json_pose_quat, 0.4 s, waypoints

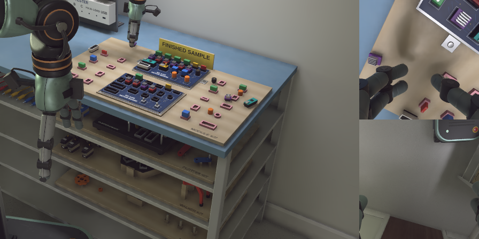R 328 -369 1069, 0 0 -100, 0 100 0, 126, tips 0 -75 146, 12 74 147, -12 74 147. L 265 543 857, -11 5 -99, 14 -99 -7, 28, tips 0 23 145, 12 -22 147, -12 -22 146. Base. Camera 586 -1018 1584, -7 83 -55, 99 13 6
{"right": {"position": [0.328, -0.369, 1.069], "rotation": [0.001, 0.000, -1.000, -0.001], "gripper": 0.126, "thumb": [0.000, -0.075, 0.146], "index": [0.012, 0.074, 0.147], "middle": [-0.012, 0.074, 0.147]}, "left": {"position": [0.265, 0.543, 0.857], "rotation": [0.029, -0.995, -0.071, 0.055], "gripper": 0.028, "thumb": [0.000, 0.023, 0.145], "index": [0.012, -0.022, 0.147], "middle": [-0.012, -0.022, 0.146]}, "base": [0.000, 0.000, 0.000]}

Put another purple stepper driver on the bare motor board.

{"right": {"position": [0.328, -0.368, 1.069], "rotation": [0.001, 0.000, -1.000, 0.000]}, "left": {"position": [0.253, 0.620, 0.845], "rotation": [0.021, -0.992, -0.099, 0.075], "thumb": [0.000, 0.024, 0.145]}}
